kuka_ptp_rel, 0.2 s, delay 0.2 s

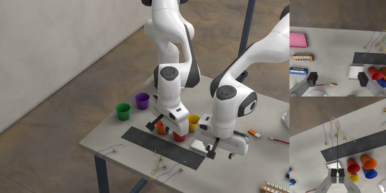R joints 14 18 14 116 -6 47 54, 593 -89 1053, 0 0 -100, -39 -92 0, 4. L joints 16 18 5 111 -2 51 21, 636 148 1076, 0 0 -100, 0 -100 0, 80. Camera 1726 478 2197, -68 -41 -61, -49 87 -3

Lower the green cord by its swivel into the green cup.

R: PTP_REL {A1 0.02, A2 -2.19, A3 -0.05, A4 -3.70, A5 0.98, A6 5.75, A7 1.04}
R: GRIP(0.2)
